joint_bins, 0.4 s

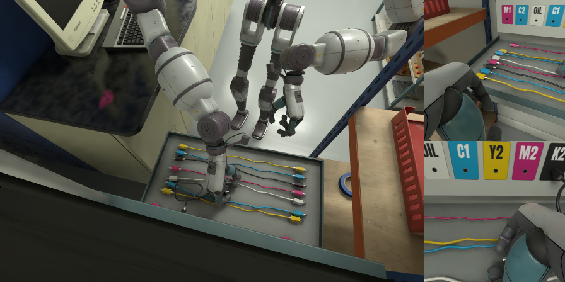R joints 80 10 -106 68 38 -35 104, 779 198 806, -3 47 -88, 100 -6 -7, 13, tips 24 35 133, 26 81 136, 8 54 93. L joints 7 45 -35 130 -9 -83 115, 494 239 844, 38 -25 -89, -57 -82 -1, 17, tips 24 -32 133, 25 -84 135, 9 -55 93. Torso joints 554. Base. Camera 947 270 1539, -38 -28 -88, -48 88 -7

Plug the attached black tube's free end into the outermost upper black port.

125 137 130 124 120 155 121 27 128 128 128 128 128 128 128 129 128 128 128 128 128 128 128 128 37 128 128 128 128 128 128 128 128 128 128 128 128 128
